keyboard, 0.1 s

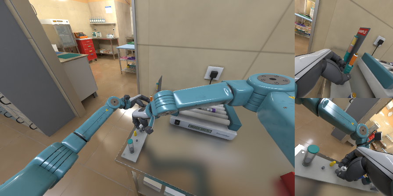R -32 398 300, 0 100 0, -76 0 64, 10, tips 15 32 124, 24 57 126, 7 58 126. L 20 391 457, 90 43 -13, -14 0 -99, 15, tips 15 -31 124, 21 -60 125, 4 -61 125. Base. Head -10 36. Camera 449, 0 59 80, 100 0 0

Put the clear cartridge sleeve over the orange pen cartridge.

R> x10 L> x15
